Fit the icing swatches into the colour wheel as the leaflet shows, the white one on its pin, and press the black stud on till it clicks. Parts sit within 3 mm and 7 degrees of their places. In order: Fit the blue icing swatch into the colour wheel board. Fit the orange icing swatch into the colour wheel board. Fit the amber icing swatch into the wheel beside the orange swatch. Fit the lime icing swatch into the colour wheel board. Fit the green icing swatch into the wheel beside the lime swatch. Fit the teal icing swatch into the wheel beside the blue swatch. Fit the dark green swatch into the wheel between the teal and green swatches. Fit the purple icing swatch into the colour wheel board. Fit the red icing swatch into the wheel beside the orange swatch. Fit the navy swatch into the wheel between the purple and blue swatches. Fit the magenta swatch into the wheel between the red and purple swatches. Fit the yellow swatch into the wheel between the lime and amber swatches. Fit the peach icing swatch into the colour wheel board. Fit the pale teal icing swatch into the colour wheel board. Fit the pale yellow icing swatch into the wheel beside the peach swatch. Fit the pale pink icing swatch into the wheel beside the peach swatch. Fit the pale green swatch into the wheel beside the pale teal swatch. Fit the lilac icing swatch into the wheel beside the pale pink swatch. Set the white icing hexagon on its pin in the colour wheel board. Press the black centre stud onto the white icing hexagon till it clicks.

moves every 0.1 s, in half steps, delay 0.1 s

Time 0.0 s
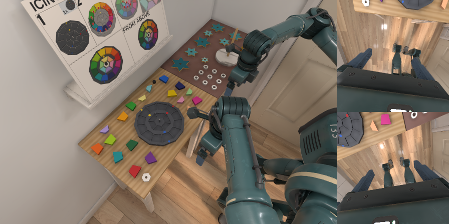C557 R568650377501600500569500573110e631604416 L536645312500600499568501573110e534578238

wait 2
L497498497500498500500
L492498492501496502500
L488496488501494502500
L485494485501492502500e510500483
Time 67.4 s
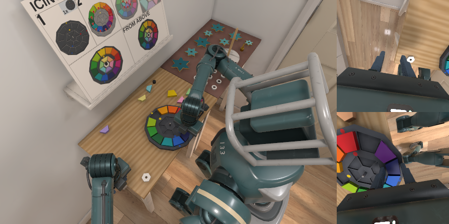C557 R524697352500600500579500439045e553648420 L461684294500600500561500579043e472651223

R523482571500510500500
R530488592500514500500
R534496607500516500500
R538502615500518500500
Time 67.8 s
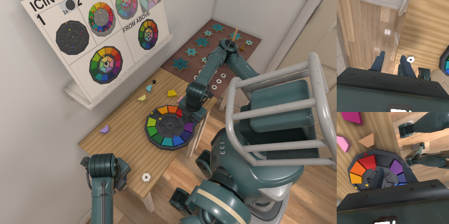C557 R529694369499600500574501432050e566647429 L461684294500600500561500579043e472651223

R538508615499518498500
R534510612500516500500e617508523
R530510598502514499500
R527510580502512499500
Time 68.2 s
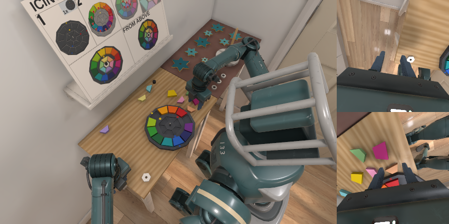C557 R538696393499600500564500423050e594650438 L461684294500600500561500579043e472651223

R517510554500508500500 L500500500
R507504525
R501500506502502499500
hold
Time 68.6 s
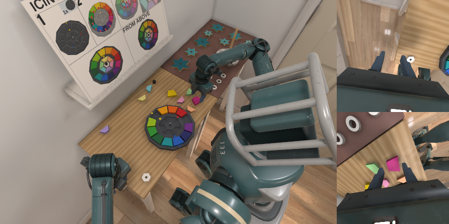C557 R541697403500600499560500420050e606652438 L461683294500600500561500579043e472651223

hold
R499518498
R501532497500500500496
R501530497
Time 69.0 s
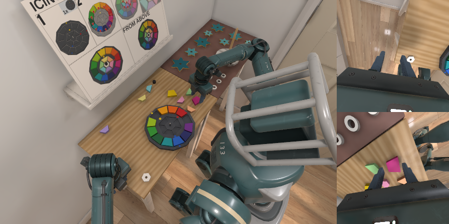C557 R541700402500600500560500420050e605652439 L461683294500600500561500579043e472651223

R500516500500500500483
hold
hold
hold
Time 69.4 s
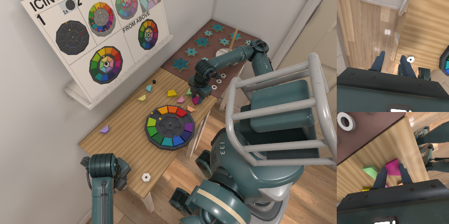C557 R541703402500600500560500420033e606654439 L461683294500600500561500579043e472651223

hold
R500488500
R498476496500496500497
R490470478500472500500
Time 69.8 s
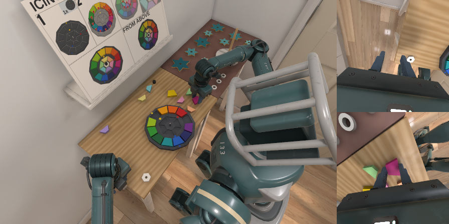C557 R541701402500600500560500420033e606654439 L461683294500600500561500579043e472651223

R478472455500442500500
R470474437500418500500
R466480423500402500500e412486489
R462488419500396500500e405488483
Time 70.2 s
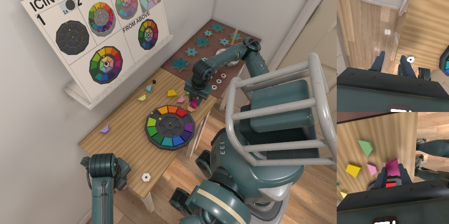C557 R536695392500600500590500457032e595652438 L461684294500600500561500579043e472651223

R462496419500398500500e404492475
R466504428500412500500
R471508440500428500500
R485506467498460501500
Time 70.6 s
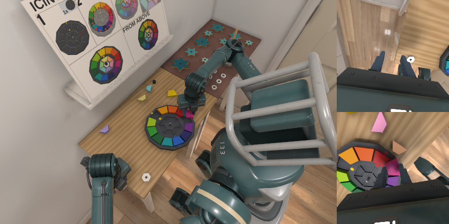C557 R528695375501600500596499527032e575650434 L461684294500600500561500579043e472651223

hold
R500500500
R500500500500500500500
hold
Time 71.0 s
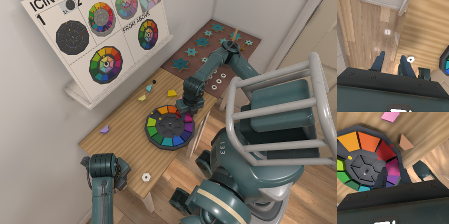C557 R526695373500600500593500538032e571651432 L461683294500600500561500579043e472651223

R501508502
R501518502
R500522500
R500520500
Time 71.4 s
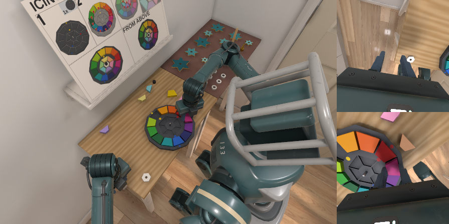C557 R526698373500600500592500538032e571652432 L461683294500600500561500579043e472651223

hold
hold
hold
R500502500501500502511
hold
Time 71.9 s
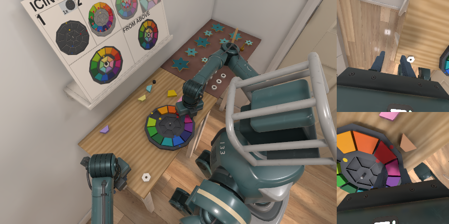C557 R527700373500600500593500538032e571653432 L461683294500600500561500579043e472651223

R500502500500500500500
hold
R500492500
R500482500
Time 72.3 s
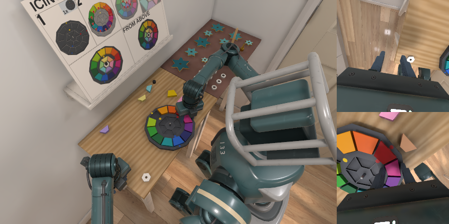C557 R527700373500600500593500538043e571653432 L461684294500600500561500579043e472651223

R494476511500488500507
R485478535500468500500
R475482557500448500500
R469488573500430500500
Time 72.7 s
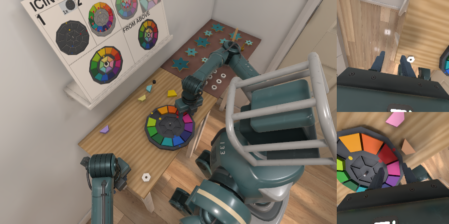C557 R525696376500600500588500548050e573652433 L461684294500600500561500579043e472651223

R466494585503418501500
R462500591503412501500
R460506592502412499500
R462512587502416499500
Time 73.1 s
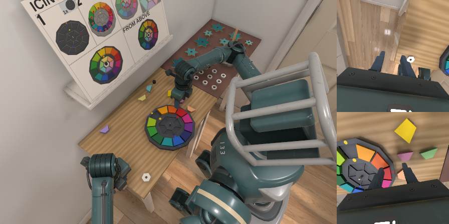C557 R518694394500600500547500588050e578653435 L461683294500600500561500579043e472651223

R466514576501424502500
R473514562501436502500
R482510543503456501500
hold
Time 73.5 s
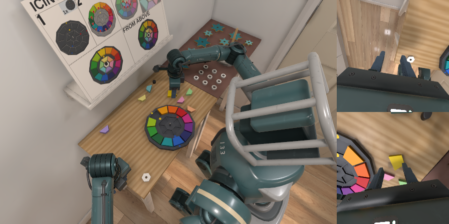C557 R511697411500600499492501600050e580655435 L461683294500600500561500579043e472651223

R496500502
R499500498500500500500
R500500500
hold
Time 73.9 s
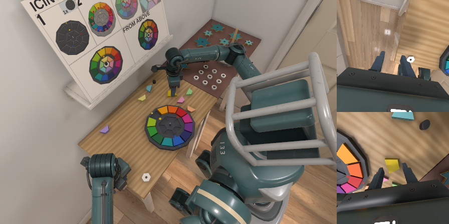C557 R510697413500600500484500599050e579655435 L461684294500600500561500579043e472651223

R500508500
R500526500500498500500
R500532500500496500496e503504501
R500522500e500502500
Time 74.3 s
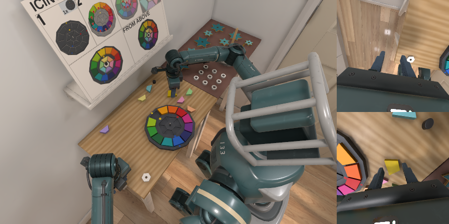C557 R510701413500600500483500599050e580656435 L461684294500600500561500579043e472651223

R500508500501500502484
R500502500
R500498500500500500500
hold
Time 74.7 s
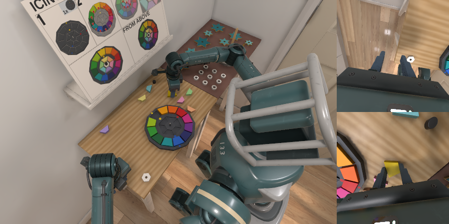C557 R510703413500600500482500598034e580657435 L461683294500600500561500579043e472651223

hold
hold
R500490500500500500496
R499478498500504500500
R497472488500526500500
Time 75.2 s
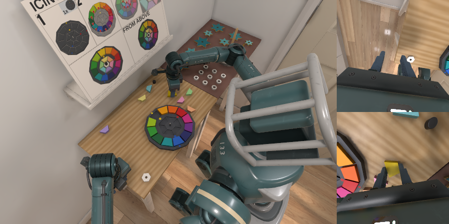C557 R510702413500600500482500598033e580656435 L461683294500600500561500579043e472651223

R493474475500550500500
R487476462500572500500
R483476453498588501500
R478480446498600501500
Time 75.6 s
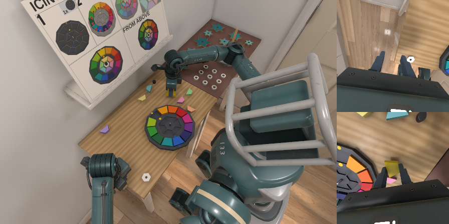C557 R508696408500600501517499599032e576654434 L461683294500600500561500579043e472651223

R474484441497606499500
R471488439497608499500
R466492438498608501500
R465498441498608501500
